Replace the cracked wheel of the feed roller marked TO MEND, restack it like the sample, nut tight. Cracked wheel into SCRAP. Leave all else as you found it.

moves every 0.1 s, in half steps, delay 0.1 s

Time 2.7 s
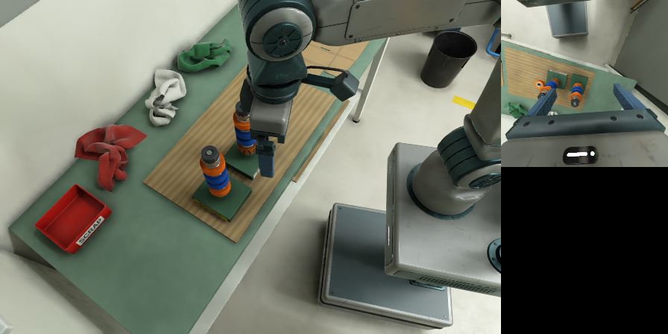C560 R499615324500600500479500402110e587565336

hold
B500500502
B500500508
B500500518
B500500528
B500500537
R501500497 B500500545
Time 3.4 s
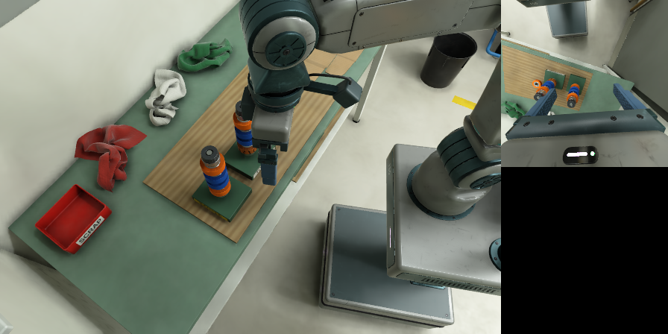C560 R500615317500600499484499401110e587565334

B500500552
B500500559
B500500566
B500500572
B500500577
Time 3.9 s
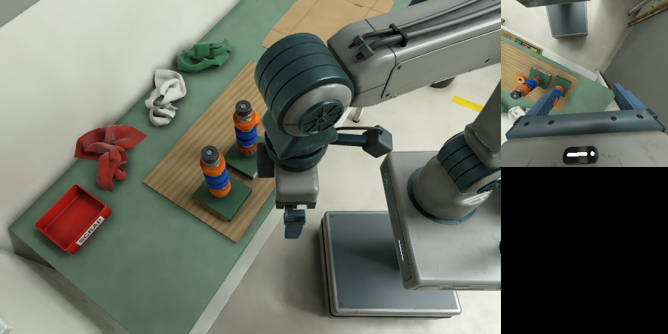C560 R506615293500600500504500400110e588565327

B500500581
R500500500 B500500586
B500500589
R501500497 B500500590
B500500591
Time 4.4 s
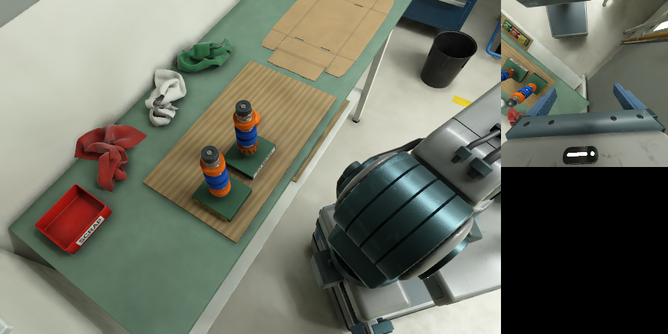C560 R523615262500600500532500405110e592565318

B500500591
B500500590
B500500587
B500500584
B500500580
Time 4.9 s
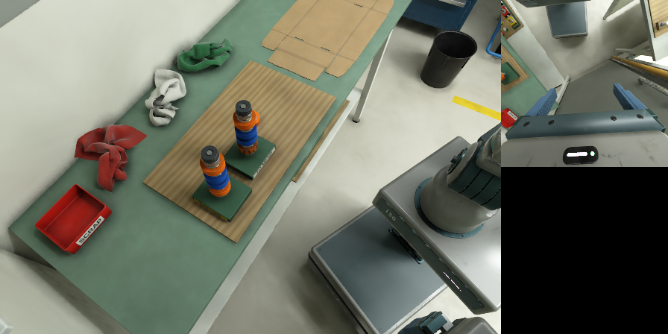C560 R550615235500600500559500420110e599565310

B500500575
B500500569
R498500501 B500500563
B500500556
R498500501 B500500548
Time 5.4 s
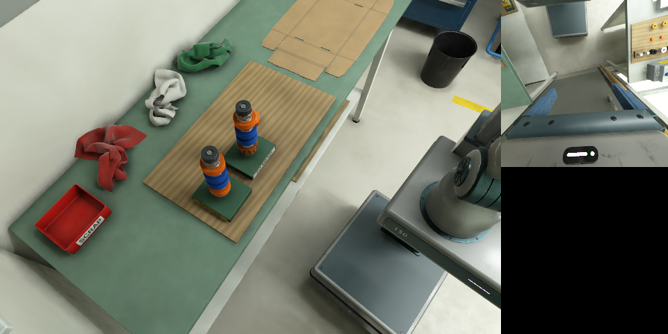C560 R575615222500600500576500435110e604565306

B500500540
B500500532
R498498501 B500500523
B500500513
R496500501
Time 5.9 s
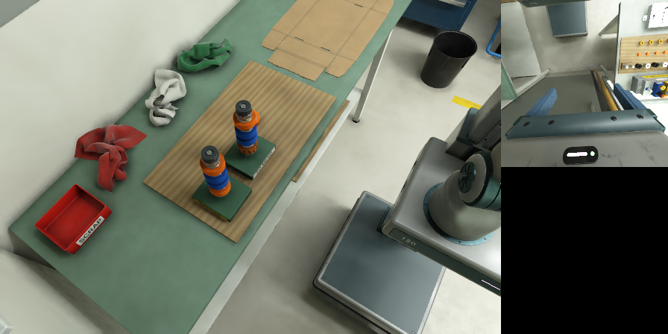C560 R591615217500600500584500446110e609565304

B501500496
B503500488
B505500479
B507500470
R498500501 B509500463
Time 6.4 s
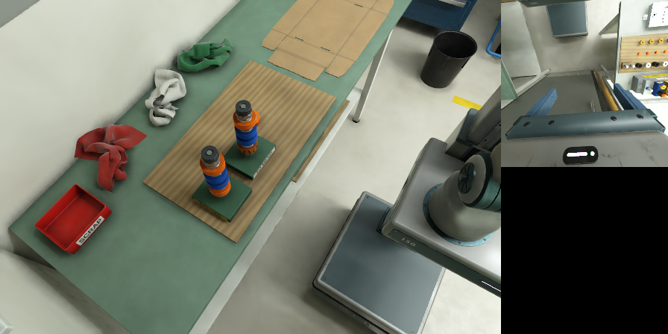C560 R586615217500600500583500444110e606565303

B511500456
B513499450
R498500501 B515499443
B516499438
B517499433
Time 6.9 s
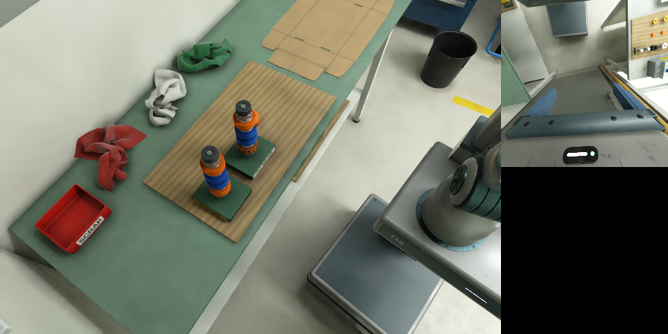C560 R563615220500600500572500431110e597565301

R498500501 B518499427
B520499422
B521498418
B522498414
B522498412
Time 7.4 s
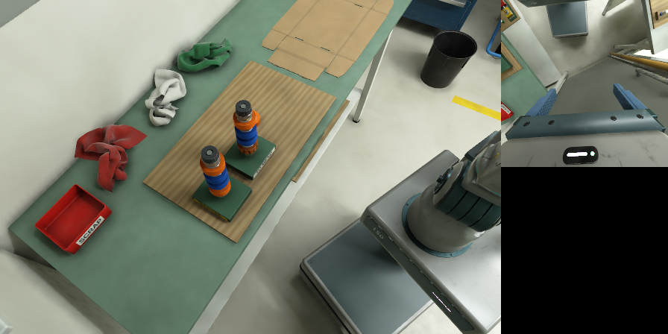C560 R528615231500600500551500414110e582565301

B523498411
B523498409
B524498408
R499500503 B523498408
B523498410
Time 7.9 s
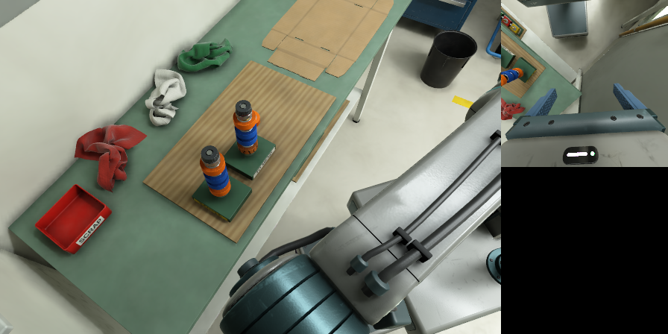C560 R496615254500600500525500403110e568565305

B523498411
B523498413
B522498416
B520498419
R502498499 B519498424
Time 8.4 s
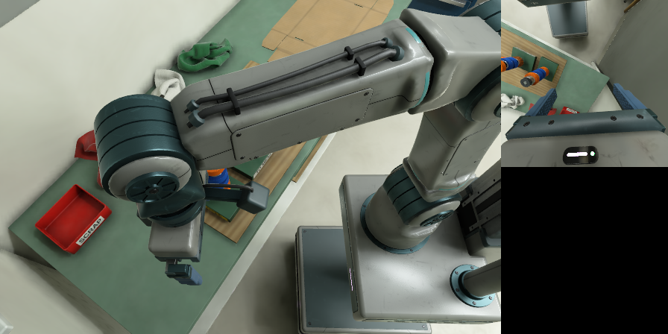C560 R469616288500600500494500400110e554565314

B518498429
B517498435
B516498440
B514498446
B512499452
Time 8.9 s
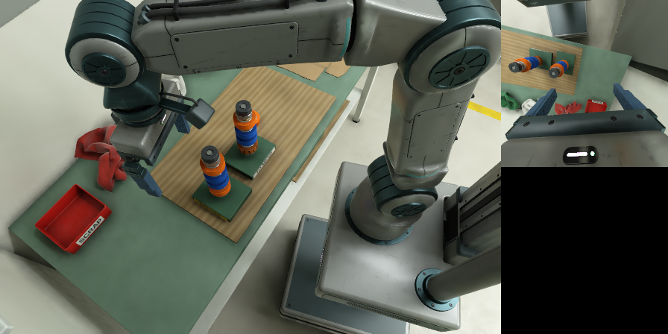C560 R455615322500600500468500405110e544565326

B510499460
R501500497 B509499466
B507499473
B505499481
B502499489
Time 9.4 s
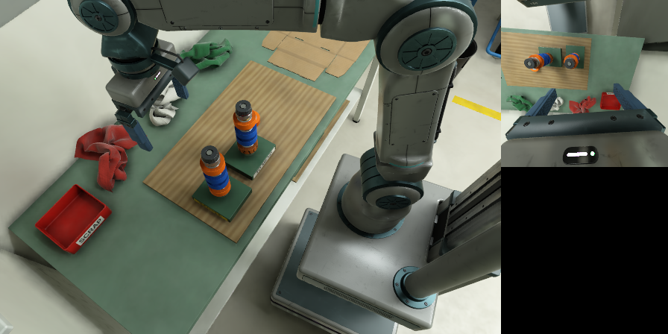C560 R452616339500600500457499410110e540565331

R501498497
hold
hold
hold
R507508508500504500497 B500500500
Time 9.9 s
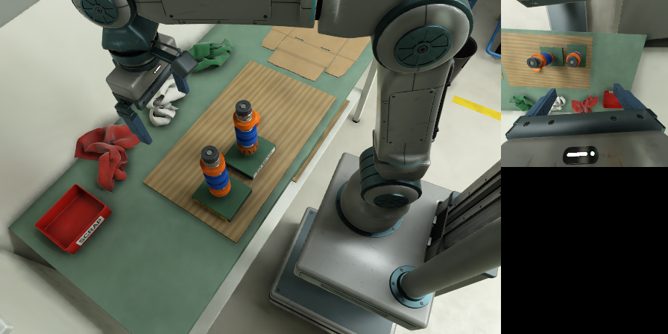C560 R452615340500600500456500410110e540565331

R515518518500510500488
R529534538500522500500
R541550553500530500490
R551562564500536500500
R555566569500540500490
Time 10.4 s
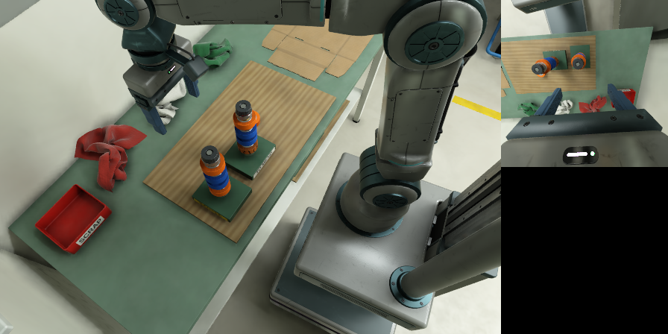C560 R459623348500600500442500419088e547563332

R556568573500542500500
R556570573500542500490
R556570573502542499500
R556568571502542499491
R554564568502538499500
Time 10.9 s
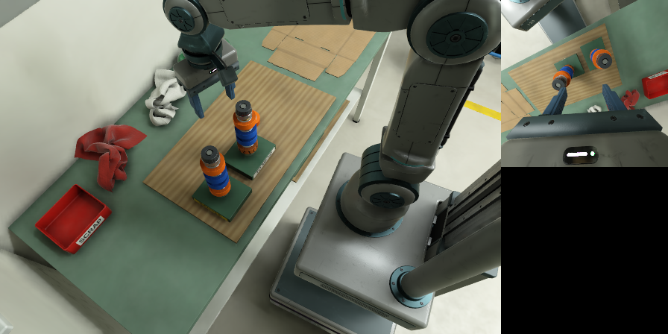C560 R473641367500600500416500445059e553563333

R548558561500534500497
R535544545500526500500
R521528529500518500500
R509512514
R504504505
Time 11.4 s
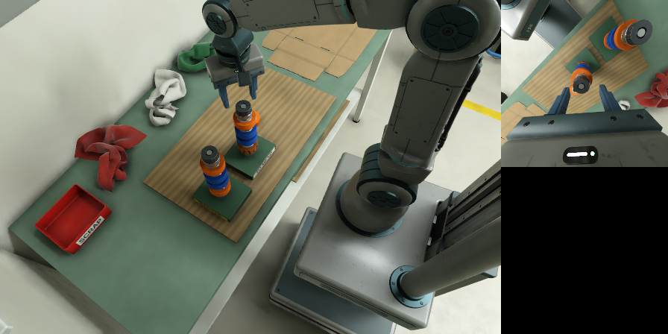C560 R482652379500600500406500467056e553563334

hold
hold
hold
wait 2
R500508500
R501518502
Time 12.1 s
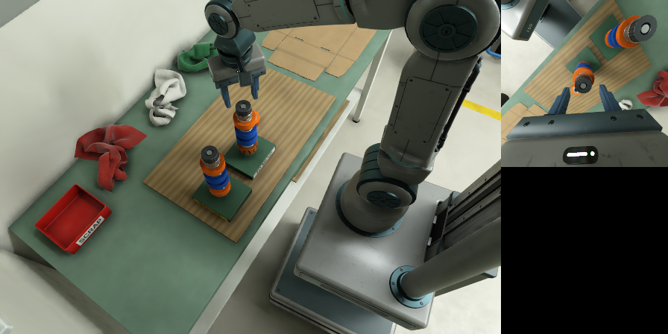C560 R482652379500600500406500466056e553563334

R503530503
R503536503
R503534501
R500524500
R500512500
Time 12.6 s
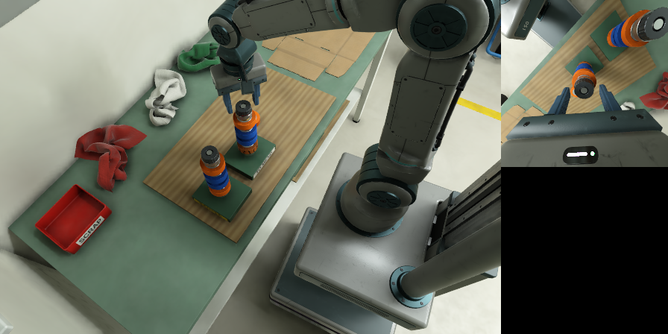C560 R483660379500600500406500466056e550563335

hold
hold
hold
R500500500500500500460
R500500500500500500460
R500500500500500500460
